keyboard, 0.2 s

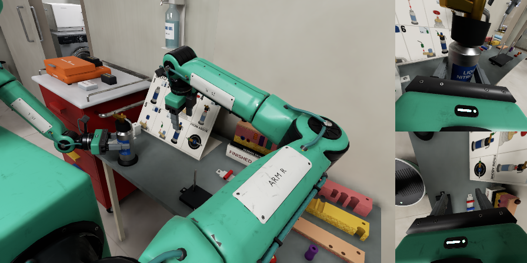R -26 345 626, 5 97 25, 50 -24 83, 70. L -248 495 690, 97 8 23, 23 0 -97, 60. Base. Camera 591, 4 53 85, 100 -7 0

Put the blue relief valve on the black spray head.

R> d44 f3 s13 i2 q5 l2 x5 L> x10
